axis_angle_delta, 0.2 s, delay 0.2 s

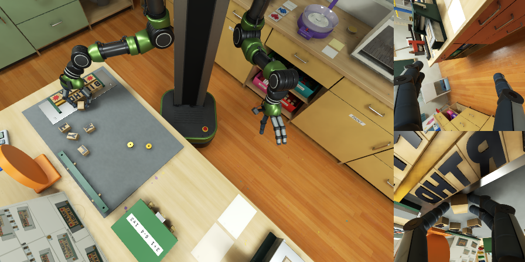R 292 -558 32, 45 3 -89, -17 98 -5, 36, tips 0 -27 145, 12 26 147, -12 26 147. L 495 295 176, 77 14 -62, -61 -9 -78, 126, tips 0 75 145, 12 -74 147, -12 -74 147. Base. Camera 793 -92 869, -41 10 -91, 2 99 10

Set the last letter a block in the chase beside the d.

right position: 0.0 0.0 0.0; rotation: -0.24 -0.91 0.35 0.1; gripper: 2.7; thumb: 0.0 0.5 0.0; index: 0.0 -0.5 0.0; middle: 0.0 -0.5 0.0
left position: 0.0 0.0 0.0; rotation: 0.91 -0.42 0.04 0.1; index: 0.0 0.0 0.0; middle: 0.0 0.0 0.0
base: 0.0 0.0 0.0
